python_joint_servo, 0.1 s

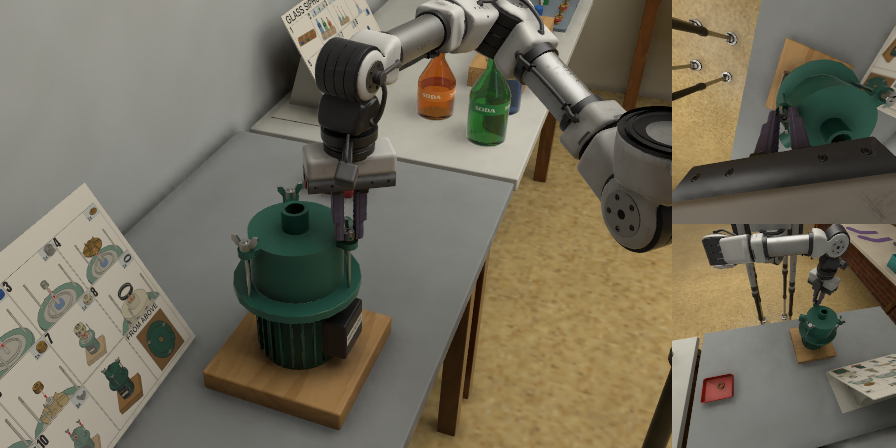R joints 43 111 -72 118 -64 94 -44, 604 142 270, 1 0 -100, 84 54 1, 15. Torso joints 591. Base. Camera 296 899 845, 33 -75 -57, -92 -39 -1
arm.servo_j([0.757, 1.929, -1.264, 2.064, -1.115, 1.648, -0.764])
arm.gripper.move(0.015)
torso.move(0.591)
base.move(0.000, 0.000, 0.000)

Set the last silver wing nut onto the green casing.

arm.servo_j([0.756, 1.916, -1.266, 2.068, -1.127, 1.652, -0.747])
arm.gripper.move(0.000)
